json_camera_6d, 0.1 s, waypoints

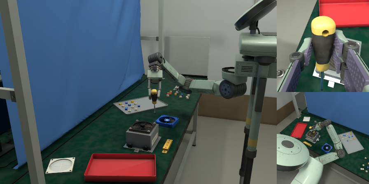R 85 15 1372, -6 85 -52, -100 -1 9, 32. Base. Camera 712, -2 -95 -31
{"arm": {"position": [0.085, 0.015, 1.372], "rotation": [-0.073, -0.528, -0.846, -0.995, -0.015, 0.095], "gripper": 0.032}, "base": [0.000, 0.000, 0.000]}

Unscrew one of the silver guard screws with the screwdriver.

{"arm": {"position": [0.085, 0.014, 1.370], "rotation": [-0.083, -0.319, -0.944, -0.996, -0.016, 0.093], "gripper": 0.030}, "base": [0.000, 0.000, 0.000]}
